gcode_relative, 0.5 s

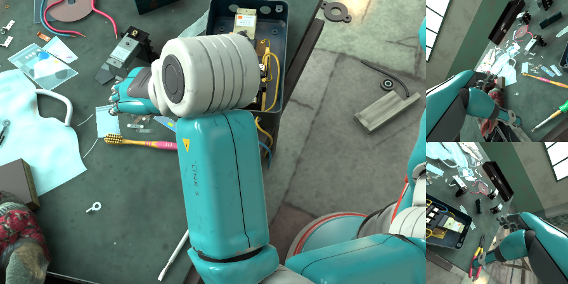R 376 -152 279, 0 0 -100, 100 0 0, 63, tips 10 -8 81, 14 69 82, 3 70 83, -8 70 80, -19 69 68. L 376 177 279, 0 0 -100, -100 0 0, 63, tips 10 8 81, 14 -69 82, 3 -70 83, -8 -70 80, -19 -69 68. Camera 183 343 719, 25 -33 -91, -87 -49 -6

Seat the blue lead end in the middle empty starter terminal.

T1 G91 G1 X-0.5 Y-0.3 Z19.9
T2 G91 G1 X-0.4 Y0.1 Z19.8
